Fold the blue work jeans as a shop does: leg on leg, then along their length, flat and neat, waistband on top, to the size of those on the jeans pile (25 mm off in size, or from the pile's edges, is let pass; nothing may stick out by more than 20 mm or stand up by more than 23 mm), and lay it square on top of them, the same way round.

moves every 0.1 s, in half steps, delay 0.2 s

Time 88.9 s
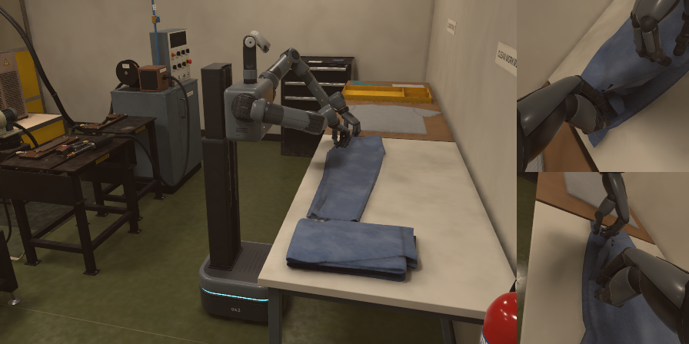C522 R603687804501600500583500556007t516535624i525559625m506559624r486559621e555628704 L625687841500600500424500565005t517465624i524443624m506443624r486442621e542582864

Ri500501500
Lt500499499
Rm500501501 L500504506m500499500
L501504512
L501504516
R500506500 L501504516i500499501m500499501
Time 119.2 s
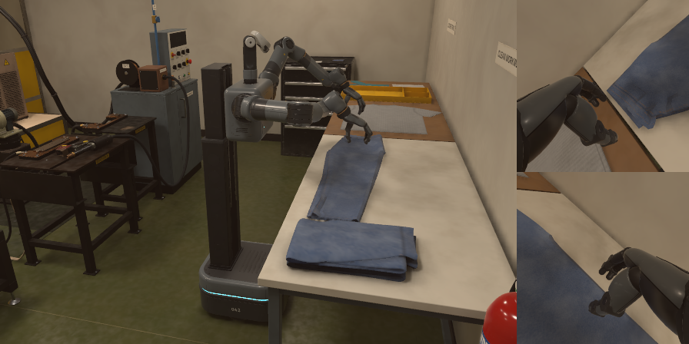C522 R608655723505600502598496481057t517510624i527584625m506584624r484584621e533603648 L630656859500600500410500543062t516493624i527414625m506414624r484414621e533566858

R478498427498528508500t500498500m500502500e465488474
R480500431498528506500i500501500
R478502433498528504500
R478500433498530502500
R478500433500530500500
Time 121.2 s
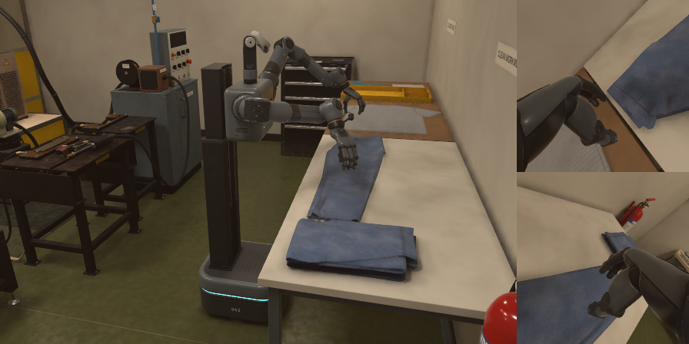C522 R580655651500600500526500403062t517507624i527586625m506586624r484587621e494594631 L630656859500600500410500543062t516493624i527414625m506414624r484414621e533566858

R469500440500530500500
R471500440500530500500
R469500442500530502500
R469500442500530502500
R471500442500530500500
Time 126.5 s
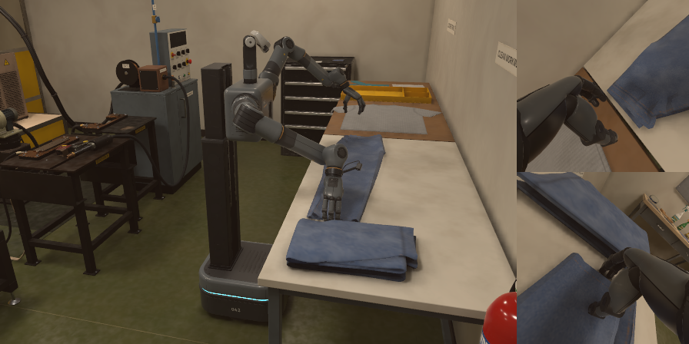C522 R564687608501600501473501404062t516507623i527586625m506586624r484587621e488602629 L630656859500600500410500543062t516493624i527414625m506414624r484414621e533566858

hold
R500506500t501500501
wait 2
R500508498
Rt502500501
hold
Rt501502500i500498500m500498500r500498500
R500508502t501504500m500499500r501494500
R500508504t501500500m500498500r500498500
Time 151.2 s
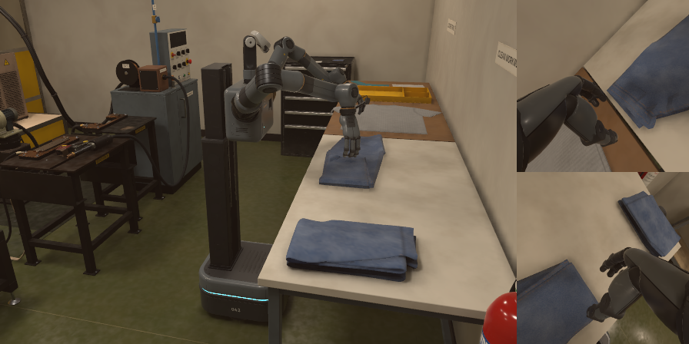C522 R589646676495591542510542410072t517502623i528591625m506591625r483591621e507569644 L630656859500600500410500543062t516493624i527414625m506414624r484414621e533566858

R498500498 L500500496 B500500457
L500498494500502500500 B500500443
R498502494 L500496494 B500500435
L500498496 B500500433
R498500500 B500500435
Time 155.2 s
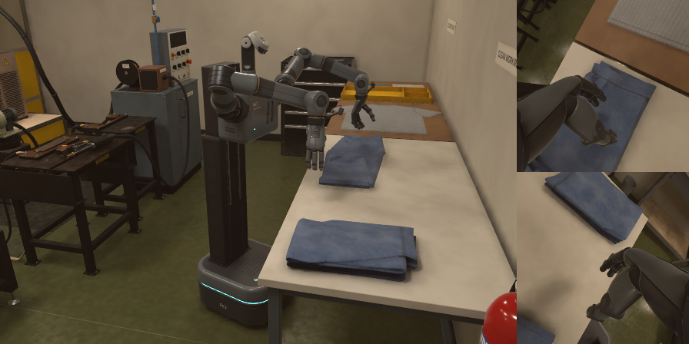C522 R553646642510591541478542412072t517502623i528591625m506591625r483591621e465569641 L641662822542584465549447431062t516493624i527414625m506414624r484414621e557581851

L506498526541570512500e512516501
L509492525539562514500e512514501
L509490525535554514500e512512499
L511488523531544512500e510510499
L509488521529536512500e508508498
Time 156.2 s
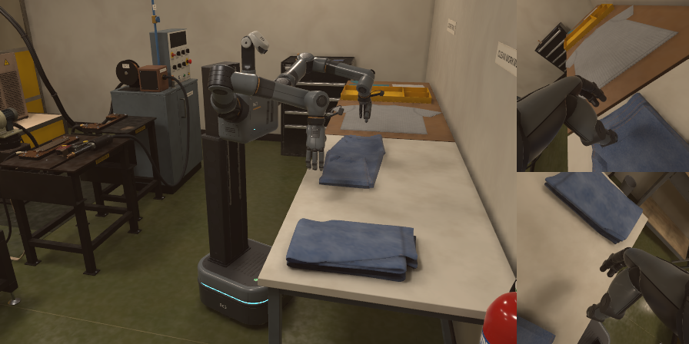C522 R553646642510591541478542412072t517502623i528591625m506591625r483591621e465569641 L644659834500600499473499404062t516493624i527414625m506414624r484414621e561586851

hold
L500514506i500499500m500499500r500499500
L501530512498500500500t500501500m500498500
L503538516i500499500r500499500
L503542518t500501500i500499500r500498500
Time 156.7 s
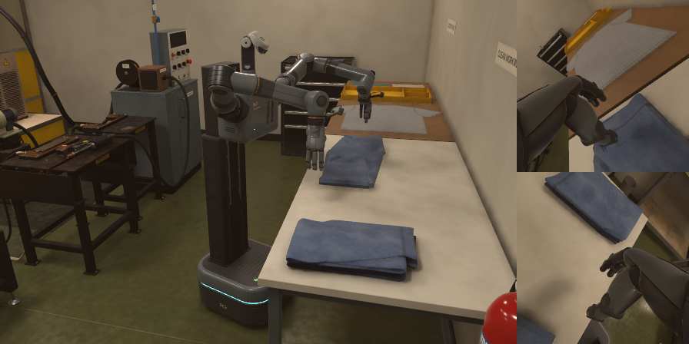C522 R553646642510591541478542412072t517502623i528591625m506591625r483591621e465569641 L644662835500600500473500404063t516493624i527413625m506413624r484413621e562587851

L503544516i500499500
L503544514498500500500t500502500i500498500m500499500
L501540514
L501536510i500499500
L500532506
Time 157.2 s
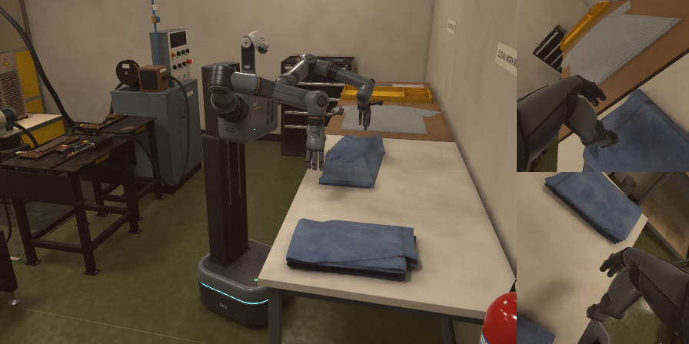C522 R553646642510591541478542412072t517502623i528591625m506591625r483591621e465569641 L645674839500600499473499404067t516495624i527412625m506412624r484412621e564588850

L500528504
L500526504
L500526504
L500522502
L500520502
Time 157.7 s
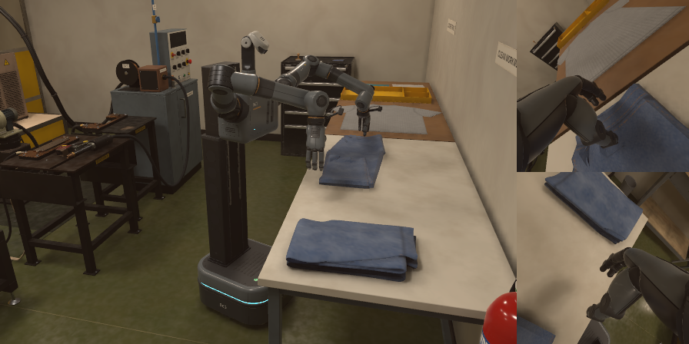C522 R553646642510591541478542412072t517502623i528591625m506591625r483591621e465569641 L645682841500600499473499404067t516495624i527411625m506412624r484412621e567590849

L500516502
L500510500
L500504500
hold
hold
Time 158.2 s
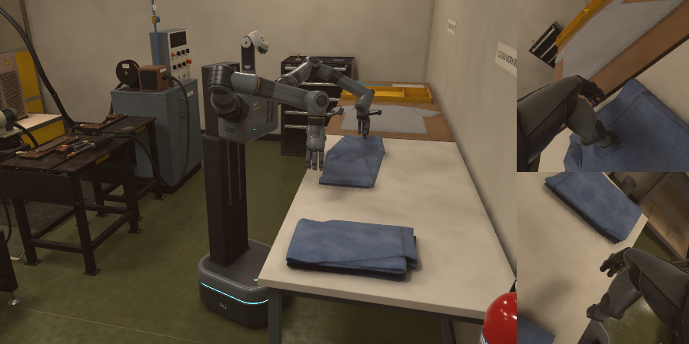C522 R553646642510591541478542412072t517502623i528591625m506591625r483591621e465569641 L645685841500600499473499404067t516495624i527411625m506412624r484412621e568591848

L500500500
hold
L500502500
L500508500
L500510500
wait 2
Lt501500500
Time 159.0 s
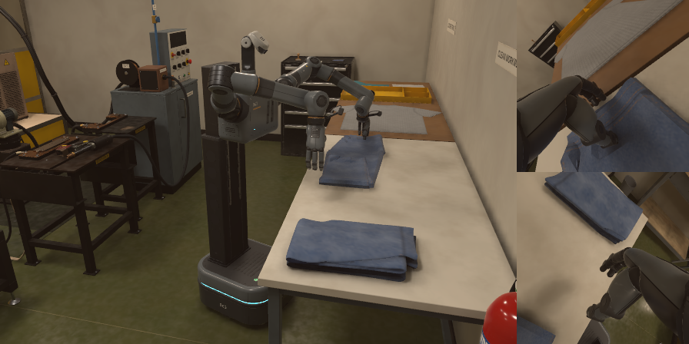C522 R553646642510591541478542412072t517502623i528591625m506591625r483591621e465569641 L645687841500600499473499404068t517496624i527411625m506412624r484412621e569591848

hold
hold
L500504500
L500506500
Lt500499500
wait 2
L500504500
hold
L500504500
hold
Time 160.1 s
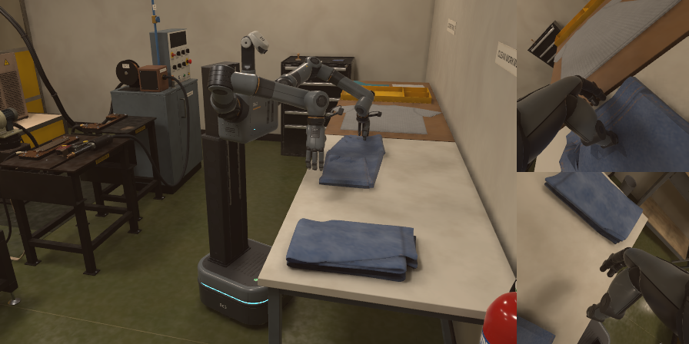C522 R553646642510591541478542412072t517502623i528591625m506591625r483591621e465569641 L645688841500600498473498404067t517495624i527411625m506412624r484412621e569592848

hold
L500506502t501500500
L500508502
hold
Lt501499500
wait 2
L500506500500500502500
L500506500498500502500
Lt501499500
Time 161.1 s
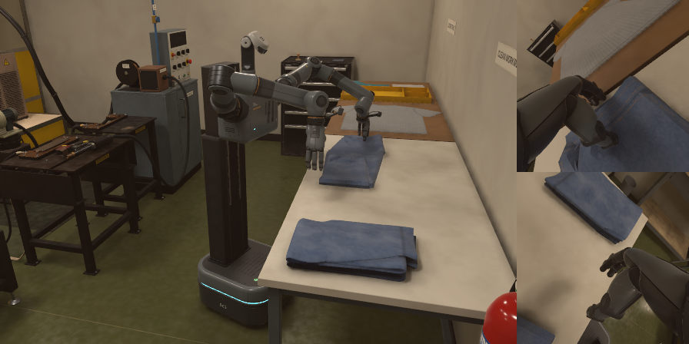C522 R553646642510591541478542412072t517502623i528591625m506591625r483591621e465569641 L645688841500600498473498404068t517496623i527411625m506412624r484412621e569592848

hold
hold
L500506500t500496500i500501500m500501500r500504500
L500506498i500502500m500503500r500503500
L498506496t500495500i500501500m500501500r500505500
L498506496t501491500i500504500m500502500r500504500
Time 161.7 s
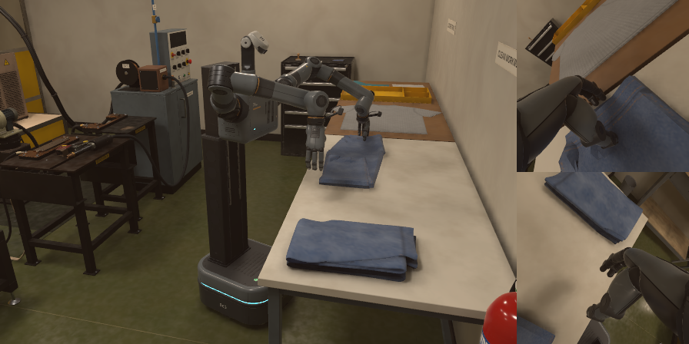C522 R553646642510591541478542412072t517502623i528591625m506591625r483591621e465569641 L645688841499600496473496404066t517494623i527412625m506412624r484414621e569592848

Lt501486500i500507500m500504500
L498506498t501486500r500502500
L498506498t501487500i500506500m500505500r500503500
L500506500t501488499i500505500m500505500r500504500
L500508502t501488499i500505500m500505500r500505500
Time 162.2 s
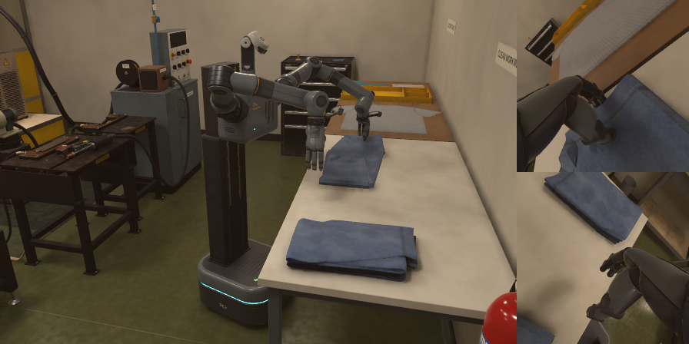C522 R553646642510591541478542412072t517502623i528591625m506591625r483591621e465569641 L645688839499600496473496404051t517486623i527419625m506417624r484419621e569592848

R504500502 L498508502t501489499i500505500m500505500r500505500
L498508500t501489499i500505500m500505500r500505500
R502500502 L500508500i500505499r500504500
L500508500i500504499m500504499r500504500
L498508500r500504500
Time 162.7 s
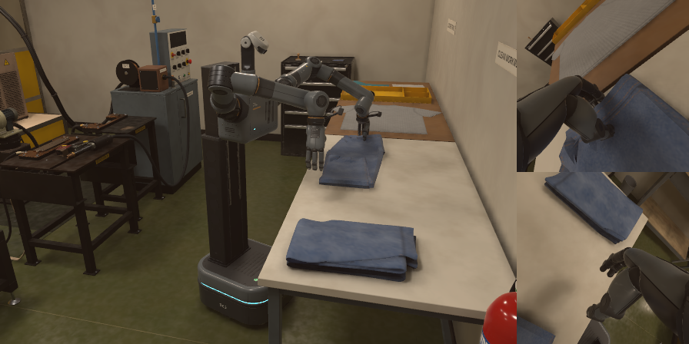C522 R553646642510591541478542412072t517502623i528591625m506591625r483591621e466569641 L644688838499600496473496404038t517480623i526426625m506423625r485426621e569592848

L498508500
L500508500t501492499i500502500m500502500r500503500
L500508500t501490499i500504500m500503500
R500500500 L500508498t501490498
L500508498t501490498i500504499m500503500r500502500
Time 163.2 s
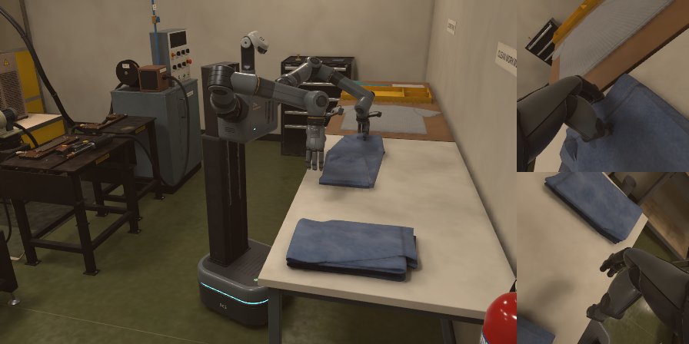C522 R553646642510591541478542412072t517502623i528591625m506591625r483591621e466569641 L644688838499600496473496404032t517476623i526428624m506427624r485429621e569592848

L500508500t501490498i500504499m500503500r500503500
Lt501492499
L500506502t501494499i500502500r500503500
Lm500501500
Lt501497500i500500501r500503499
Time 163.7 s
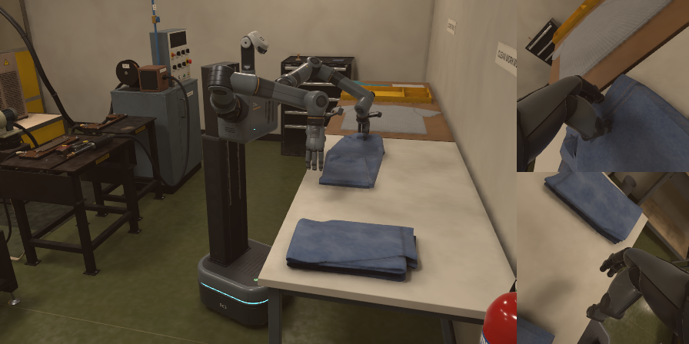C522 R553646642510591541478542412072t517502623i528591625m506591625r483591621e465569641 L644688837499600496473496404024t517472622i525432624m506431624r486432622e569592848

hold
Lt501494499i500502500m500502500
L500508500t501492499i500504499r500502500
Lt501491498i500505499m500503500
L498506500t501491498r500503500
Lt501491498i500503499
L500506500i500503499m500502499r500503500
hold
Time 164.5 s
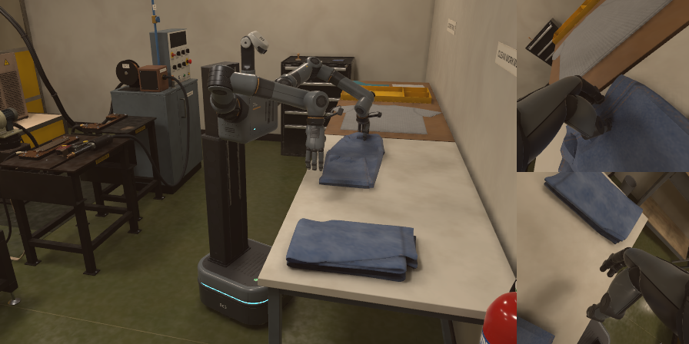C522 R553646642510591541478542412072t517502623i528591625m506591625r483591621e465569641 L644688836499600496473496404017t517469622i525435624m506434624r486434621e570592848

L500506500i500502500
L500506500t501493498m500501500r500502499
L498506500
L498506498i500502500m500502500r500503500
hold
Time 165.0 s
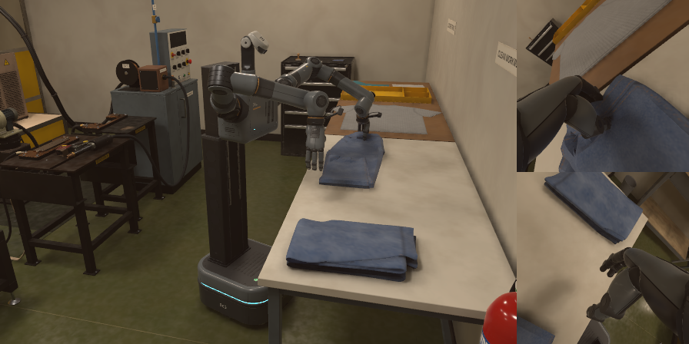C522 R553646642510591541478542412072t517502623i528591625m506591625r483591621e465569641 L644688836499600496473496404014t517467622i525437623m506435623r486436621e570592847

L500504500t501494499
L500504498i500503499
Lt501494499
L500504498m500502500r500503499
Lt501494499
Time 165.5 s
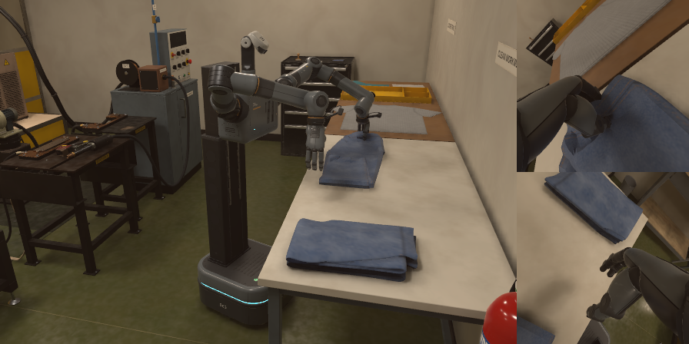C522 R553646642510591541478542412072t517502623i528591625m506591625r483591621e465569641 L643688835499600497473497404012t517465622i525437623m506436624r486437622e570592847

hold
Lt501494498i500503499
Li500504499m500502499
Lt500494498r500503500
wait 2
L498498498m500502500
L498492498
L498484498
L498476496
L498470494
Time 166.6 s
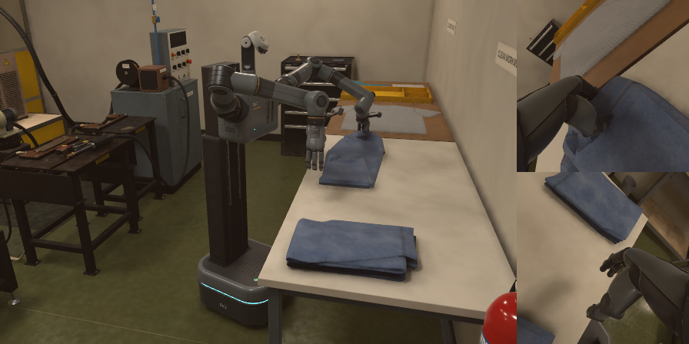C522 R553646642510591541478542412072t517502623i528591625m506591625r483591621e465569641 L643687835499600497473497404010t517464622i525438623m506437624r486439622e569591848

L498468494
L498468496
L498470496
L498472494
L498474494
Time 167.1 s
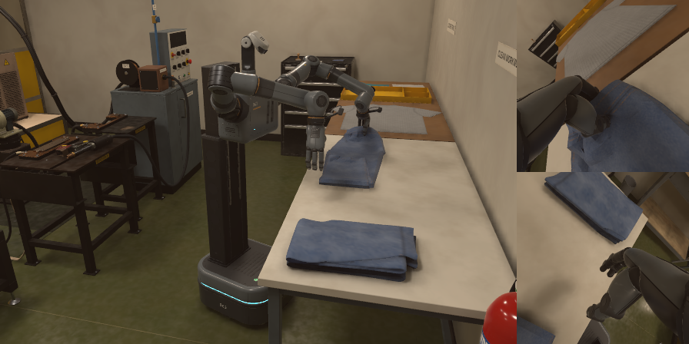C522 R553646642510591541478542412072t517502623i528591625m506591625r483591621e465569641 L643679833499600497473497404010t517464622i525438623m506437624r486440622e566589849

L498478496m500502499
L500482498
L500488498t501494498
hold
hold
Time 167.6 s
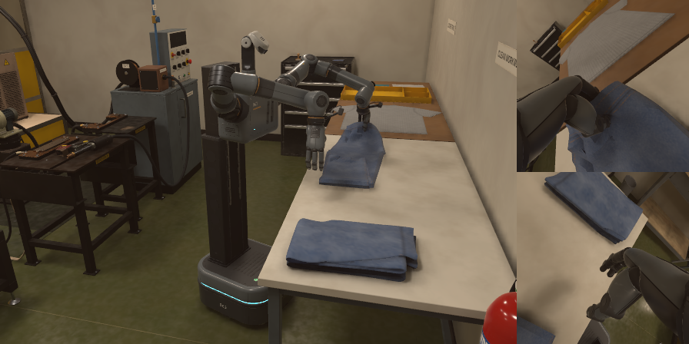C522 R553646642510591541478542412072t517502623i528591625m506591625r483591621e465569641 L643673832499600497473497404010t517464622i525438623m506437624r486440622e565588850

hold
hold
L498498502
L498498504
hold
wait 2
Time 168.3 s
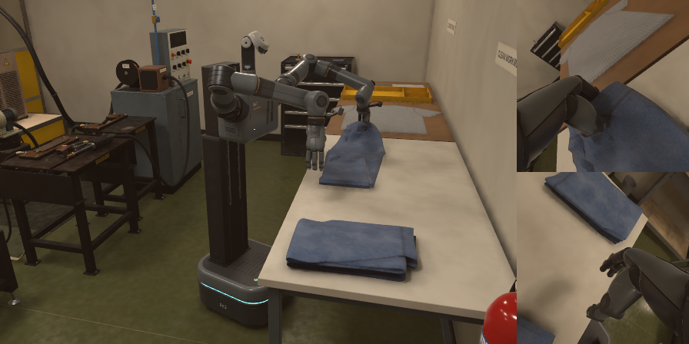C522 R553646642510591541478542412072t517502623i528591625m506591625r483591621e465569641 L642673832499600497473497404010t517464622i525438623m506437624r486440622e564588850

L498486492
L495474484498500500500
L493464478
L492460473
L492458467
L490458463498500502500
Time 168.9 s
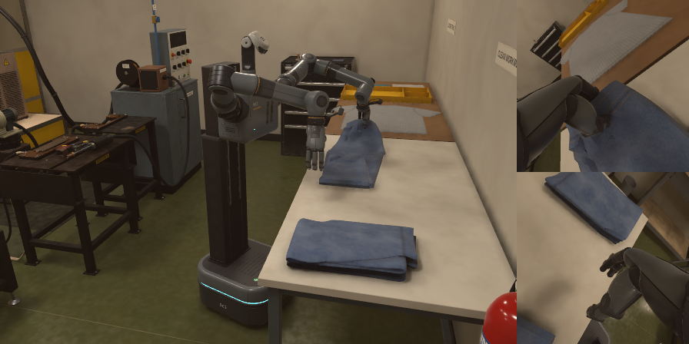C522 R553646642510591541478542412072t517502623i528591625m506591625r483591621e465569641 L641667828499600496473496404010t517464622i525438623m506437624r486440622e563587850

L490458463
L490460463
L488464461498500502500
L488466459496500502500
L489466455494500502500
